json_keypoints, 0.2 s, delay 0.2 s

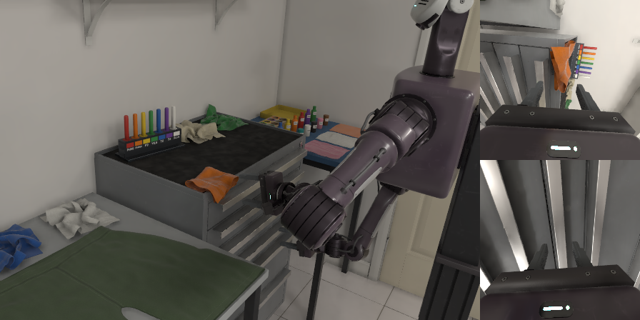R 471 -152 644, 98 0 -21, -21 0 -98, 49. L 452 191 986, 96 -14 -24, 24 -4 97, 66. Base. Camera -105 1159 1545, 48 -79 -39, -84 -54 7
{"right": {"points": [353.3, -151.9, 669.2, 477.8, -152.5, 678.2, 463.7, -152.3, 610.8]}, "left": {"points": [336.4, 207.9, 1015.6, 461.9, 189.4, 1027.9, 441.2, 192.5, 944.6]}, "base": [0.0, 0.0, 0.000]}

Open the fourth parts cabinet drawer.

{"right": {"points": [384.7, -150.3, 660.7, 508.9, -151.0, 667.9, 495.2, -150.8, 603.5]}, "left": {"points": [336.7, 208.4, 1015.3, 462.2, 189.9, 1027.7, 441.5, 192.9, 944.4]}, "base": [-0.1, 0.0, 0.000]}
